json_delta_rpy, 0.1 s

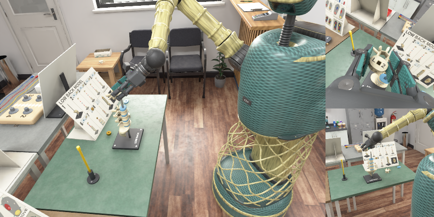R 804 -173 359, 80 -17 -58, -20 -98 0, 42. Base. Camera 885 669 860, -26 -76 -60, -92 38 -8

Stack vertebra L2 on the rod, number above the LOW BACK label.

{"arm": {"position": {"x": -3.3, "y": -14.6, "z": -2.1}, "rotation": {"roll": 0.0, "pitch": 0.0, "yaw": 0.7}, "grip": 0.27}}
